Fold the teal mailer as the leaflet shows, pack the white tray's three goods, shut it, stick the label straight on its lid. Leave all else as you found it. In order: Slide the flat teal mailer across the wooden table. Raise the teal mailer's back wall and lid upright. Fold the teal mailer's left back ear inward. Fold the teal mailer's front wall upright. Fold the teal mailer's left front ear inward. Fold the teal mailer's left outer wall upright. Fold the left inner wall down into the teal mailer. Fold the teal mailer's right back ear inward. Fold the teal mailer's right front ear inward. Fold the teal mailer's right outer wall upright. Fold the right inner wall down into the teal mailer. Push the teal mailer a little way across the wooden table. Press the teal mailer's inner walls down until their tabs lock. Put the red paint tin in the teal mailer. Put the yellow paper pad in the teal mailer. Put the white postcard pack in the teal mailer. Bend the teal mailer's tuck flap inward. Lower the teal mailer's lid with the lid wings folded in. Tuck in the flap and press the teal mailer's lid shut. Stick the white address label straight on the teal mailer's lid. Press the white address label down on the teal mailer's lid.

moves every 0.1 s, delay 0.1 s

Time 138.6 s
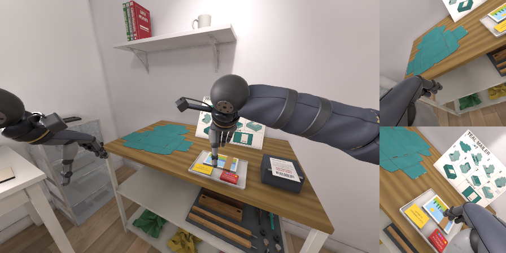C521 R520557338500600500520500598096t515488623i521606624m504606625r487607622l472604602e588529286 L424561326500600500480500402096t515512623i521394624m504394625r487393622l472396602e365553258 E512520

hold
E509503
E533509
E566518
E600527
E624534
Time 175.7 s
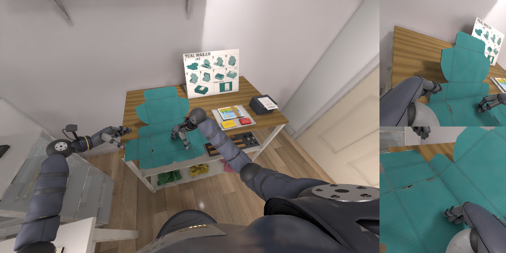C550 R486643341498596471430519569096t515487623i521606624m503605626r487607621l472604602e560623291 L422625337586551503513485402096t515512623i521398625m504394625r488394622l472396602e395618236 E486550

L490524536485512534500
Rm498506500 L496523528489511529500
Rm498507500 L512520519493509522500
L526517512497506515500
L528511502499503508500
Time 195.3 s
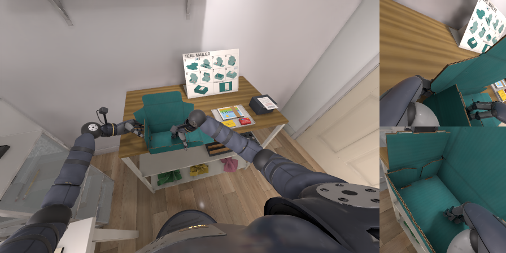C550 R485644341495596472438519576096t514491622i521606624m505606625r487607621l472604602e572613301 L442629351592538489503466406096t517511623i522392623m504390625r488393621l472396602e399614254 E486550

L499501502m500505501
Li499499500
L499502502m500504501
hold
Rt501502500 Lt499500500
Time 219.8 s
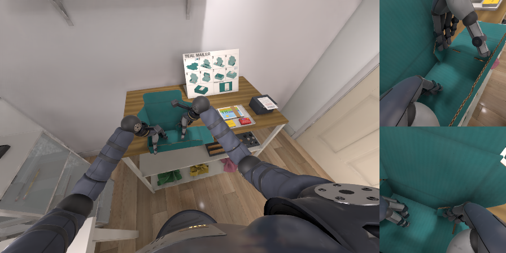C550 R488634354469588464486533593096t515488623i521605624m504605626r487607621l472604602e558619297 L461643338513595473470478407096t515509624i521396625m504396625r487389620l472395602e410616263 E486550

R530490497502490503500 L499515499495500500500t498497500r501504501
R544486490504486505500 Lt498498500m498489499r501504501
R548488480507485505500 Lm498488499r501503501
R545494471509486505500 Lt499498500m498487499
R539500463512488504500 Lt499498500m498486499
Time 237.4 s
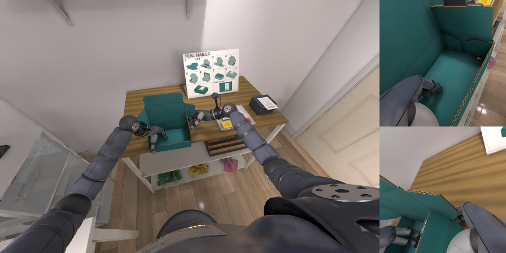C550 R497629363419538455467534588096t515492624i522606624m504606625r488607621l472604602e580616293 L460643339512596474463480409096t515509622i521396625m504394625r488393621l472395602e409615263 E486550

Rt501500500m501496500
hold
Rr501494502
Rm500497500
Lm497487499
hold
Rm500497501
L498515499
Rm500497501r501494501
Lm497487498
Rm500498501
hold
hold
hold
Lm497486497
hold
Rm500498500
hold
hold
Rr502495501
hold
hold
hold
hold
Rr500495502
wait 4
Rr500495501 Lm497486498
R498502500500501499500
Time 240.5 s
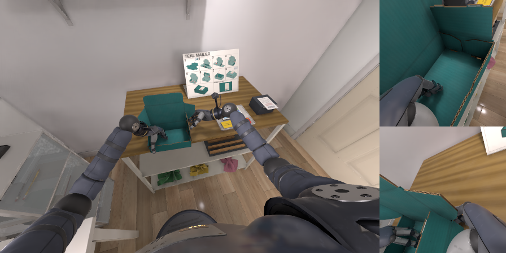C550 R497628363419538455467534588096t516492623i522606624m504606625r488607622l472604602e580616293 L460643339512596473463479409096t515509622i521396625m504394625r488393621l472395602e409615263 E486550

R495502498501509497500
R491502496502518495500
R490504495506520494500
R489505494511518494500t501500500i499500500
R489507494516517493500m499499500r500495501 Lt498499500
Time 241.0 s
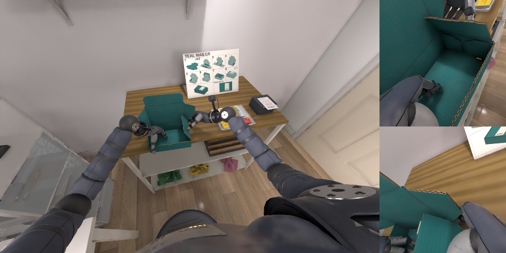C550 R495629363415546474488531594096t515492623i522606624m504605625r488607622l472604602e583618288 L460643339512596473463479409096t515508622i521396625m504394625r488393621l472395602e409615263 E486550

R488509495519516491500
R490509496519511489500r500497500
R493509498517507488500r500498500
R495509500515503486500t499501500i500499501m500500499r500499500
R497509502514500484500t498501500r500503500
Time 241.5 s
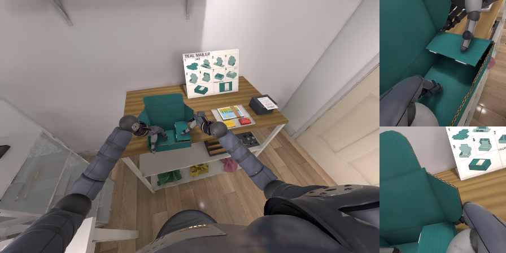C550 R491632361421561509513501599096t517491623i520607624m503605625r488602622l472604602e578626275 L460643339512596473463479409096t515508622i521396625m504393625r488393621l472395602e409615263 E486550

R497508503513500481500i501498501m501500500r500504499
R497506504511500478500t497501500i501498501m501501501
R496505504509501476500t495502500
R496505504508501476500r500501500 Lt499499500
R496505503507500477500t493502500i503496502
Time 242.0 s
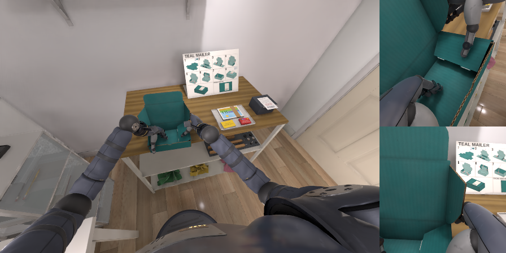C550 R492635363446580525510477597096t519490623i519608623m504606625r488606621l472604602e572628275 L460643339512596473463479409096t515508622i521396625m504393625r488393621l472395602e409615263 E486550

R496505503506500479500 Lm498486499
R496504503504499486500t493502500i504495502
Rt493502500 Lm498489499
Ri505495502 Lt498500500m499493499
Rt493502500 Lm499497500
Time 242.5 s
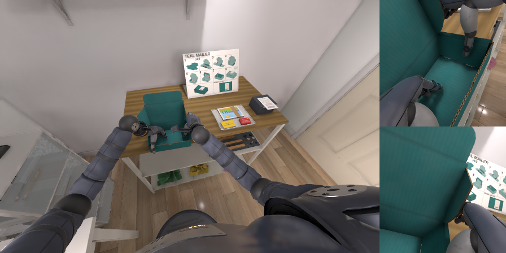C550 R493636363469589533505467594096t517491623i519607624m504606626r487607621l472604602e567628278 L460643339512596474463480409096t515508622i521396625m503386625r488393621l472395602e409615263 E486550

Ri506495502 Lm500500501
R496503500501498497500t495509503i504493503m500497500r500496500l500498501 Lm500503502
R497503497505503491500t498511502i502494502m500495500r500495500l500497502 Lm500506502
R497503492509509484500t499508501i501494502r500495500 Lm500508503
R497503491509513483500t499503500i501495501m500496500r500495500e478505496 Lm500509503
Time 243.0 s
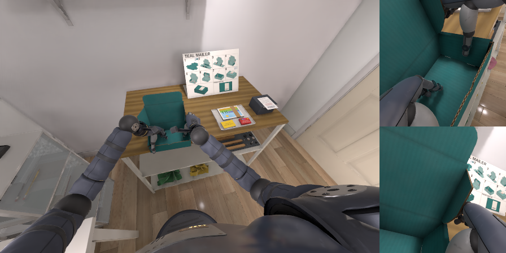C550 R493636363474589536507464593095t516494625i520604625m504604626r488603622l472603603e565628277 L459643339512596474463480409096t515509622i521396625m503383623r488393621l472395602e409615262 E486550

R498504492506514485500m500496500r500495500l500497502e484500506 Lm500511503
R500505495503514489500m500496499r500495500l500496502e487496513 Lm500514504
R502505498500515493500t498493499m500496500r500495500e486495514 Lm500516504
R503505500495516499500i501504498m500495500r500495500e481497509 Lm500517504
R503507501490516505500m500495500r500495500l500498501 Lt496498500m500519505
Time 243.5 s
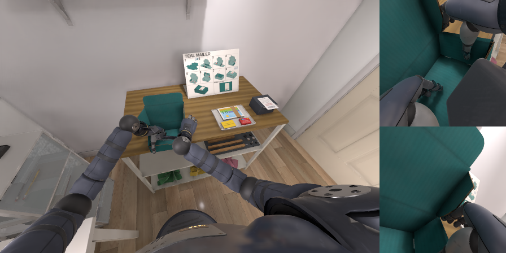C550 R494636359505588547523453585084t518497625i520595627m504597625r488596621l472598606e556628280 L460644339512596474463480409096t516510622i521396625m504384623r488393621l472395602e409615263 E486550

R504508502488516509500i501509498m500495500r500495500 Lm500521505
R504508502488515511500m500495500r500495500l501498501 Lm500522505
R503508501491513511500i500507498m500495500r500495500l501496501 Lm500522504
R503507500495511510500m500495500r500495500l500496502 Lm500521504
R502507499497509510500m500495500r500495500l500498501 Lm499519503
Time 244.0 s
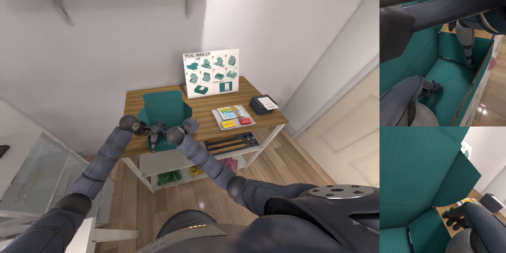C550 R496639358500596529552476582089t517491624i521602626m504589625r488588621l473595607e545628280 L460644339512596474463480409096t515509622i521396625m505391625r488393621l472395602e409615263 E486550

R501507498498507509500m500495500r500495500l500492502
R501507499499507508500m500495500r500495500
R500506499499508508500m500495500r500495500 Lm498510502
R500506500499508508500m500495500r500495500l500496500 Lm498506502
R500506501499509507500m500495500r500495500e500500501 Lm497504502
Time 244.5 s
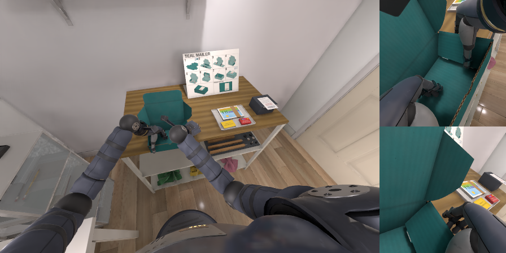C550 R497642357488596526567489573086t516491624i521602625m504581625r488580621l473585610e541630275 L460644339512596473463479409095t514509622i521396625m505402626r488392621l472395602e409615263 E486550

R499506501499509507500m500495500r500495500l500497499e503498507 Lm497502502r500501501
R499505501499509506500m499495500r500495500l500497500e501499505 Lt499499500m497500502
R500505501498509505500m499495500r500495500l500496500e499498504 Lm497499501r500502501
R500504501498509504500m500495500r500495500l500495500e500498507 Lm497497501
R500502501499509503500m500495500r500495500e499498506 Lm497495501
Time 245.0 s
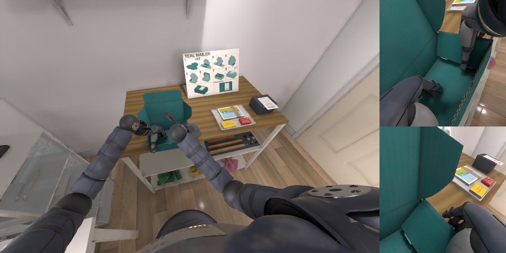C550 R496644356480594527579500561083t516491624i521603625m504574625r488572621l473579609e541629277 L460643339512596473463479410095t514509622i521396625m505402626r487392622l472395602e409615263 E486550

R500502501499508502500m500495500r500495500l500496500 Lm497494501
R499501501499507502500m500495500r500495500l500495500 Lm497492500
R499502501499506501500m500495500r500495500l500495500e497497504 Lm497491500r501503500
R499501501499506501500m500495500r500495500l500495500e501497507 Lt500499501m497489500
R500501502499505501500m500495500r500495500l500495500 Lm497489500
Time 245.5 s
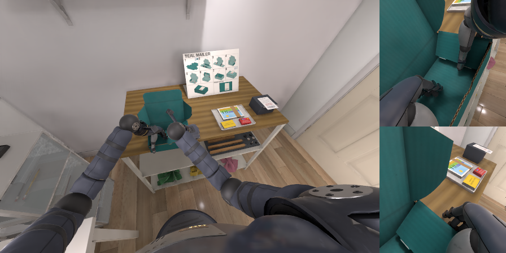C550 R497645356480594528587504549079t516490624i521603625m504566625r488564622l473572609e539628279 L460643339512596473463479410095t514508622i521396625m504401626r487392621l472395602e409615263 E486550

R500501502499504501500m500495500r500495500l500495500e500498505 Lm496488499r500499500
R500501502499503500500m500495500r500495500l500495500 Lm496487499
R500500503m500495500r500495500l500495500 Lm496486499
R500500503500502500500t500508502i500498500m500499499r499513501l500513500 Lm496485499
R501500503t500524504i500491502m500495497r500521500 Lm496484498
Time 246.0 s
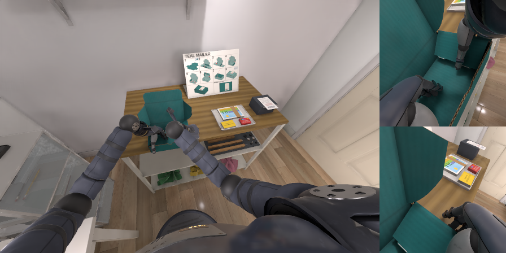C550 R497644356481594529590505543076t515490624i521603625m504560626r488556622l472564609e539627281 L460644339512596473463479410096t515509623i521396625m504399626r488394622l472395602e409615263 E486550

Rt501540503i499483503m501492495 Lm496483498r500499500
R501501503t501540500i499485502m501489495 Lm496482498
R501501503t501525498i500491500m501488494r500502500 Lm496481497
R501501503i500498500r500499500l500499500 Lm496480497r499499500
R501501503t503536484i500473491m501478494r500492500l500492500 Lm496479497
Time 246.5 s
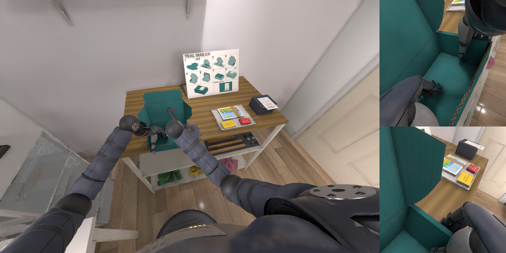C550 R497644356481594530591506542027t516525627i520578629m504556624r488577622l472578609e539627281 L460643339512596473463479410096t515509623i521396625m504398626r488393622l472395602e409615263 E486550

Rt503539482i500470488r500484500l500484500 Lm496478496
Rt503537483i500477489r500478500l500478500 Lt500499500
R500502503499500500500t503532484i500494496m502476487r500478500l500479500 Lm497477496r500501500
Rt502528486i500497499m502477486 Lm497477495
Ri500498499 Lm497476495
